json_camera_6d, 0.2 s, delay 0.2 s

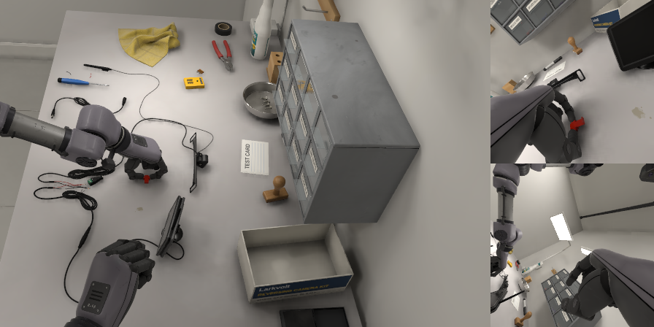R -164 154 751, 45 -13 88, 0 -99 -14, 11, tips 15 28 125, 22 64 125, 5 44 74, -11 40 66, -27 38 60. L -251 37 1213, -11 67 73, -94 18 -31, 5, tips 15 -31 108, 22 -58 109, 5 -44 65, -12 -41 57, -27 -39 53. Base. Camera 934, 14 -68 -72
{"right": {"position": [-0.164, 0.154, 0.751], "rotation": [-0.891, -0.060, 0.450, -0.005, -0.990, -0.142], "gripper": 0.011, "thumb": [0.015, 0.028, 0.125], "index": [0.022, 0.064, 0.125], "middle": [0.005, 0.044, 0.074], "ring": [-0.011, 0.040, 0.066], "little": [-0.027, 0.038, 0.060]}, "left": {"position": [-0.251, 0.037, 1.213], "rotation": [0.337, 0.718, -0.609, -0.935, 0.179, -0.305], "gripper": 0.005, "thumb": [0.015, -0.031, 0.108], "index": [0.022, -0.058, 0.109], "middle": [0.005, -0.044, 0.065], "ring": [-0.012, -0.041, 0.057], "little": [-0.027, -0.039, 0.053]}, "base": [0.000, 0.000, 0.000]}

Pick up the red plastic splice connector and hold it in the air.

{"right": {"position": [-0.164, 0.154, 0.750], "rotation": [-0.891, -0.060, 0.450, -0.005, -0.990, -0.142], "gripper": 0.011, "thumb": [0.014, 0.029, 0.124], "index": [0.022, 0.064, 0.125], "middle": [0.005, 0.044, 0.074], "ring": [-0.011, 0.040, 0.065], "little": [-0.027, 0.038, 0.060]}, "left": {"position": [-0.250, 0.031, 1.206], "rotation": [0.337, 0.718, -0.609, -0.936, 0.188, -0.296], "gripper": 0.000, "thumb": [0.016, -0.041, 0.104], "index": [0.021, -0.048, 0.104], "middle": [0.005, -0.045, 0.063], "ring": [-0.012, -0.042, 0.056], "little": [-0.027, -0.040, 0.051]}, "base": [0.000, 0.000, 0.000]}
